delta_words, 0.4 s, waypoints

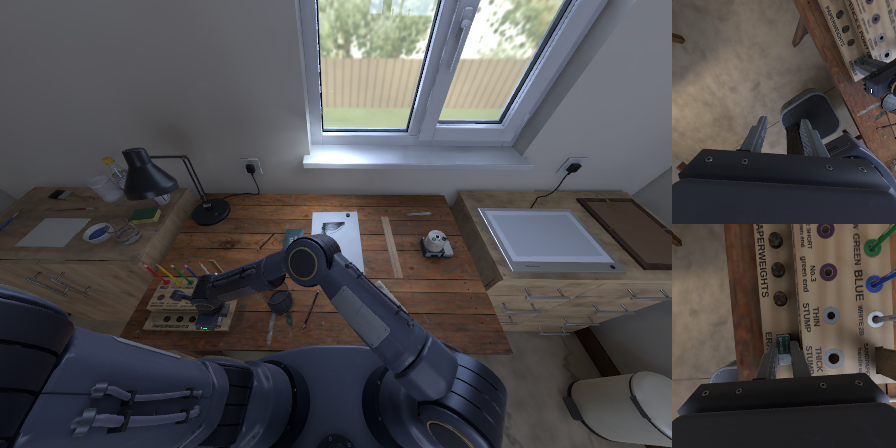R -393 748 231, -34 94 0, 1 0 100, 18. L -468 498 -18, 0 100 0, 64 0 76, 47. Base. Head 0 50. Camera 781, 0 77 64, 100 0 0

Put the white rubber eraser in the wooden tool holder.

R near 1 tipaway 2 open 15 L right 0 B500500500
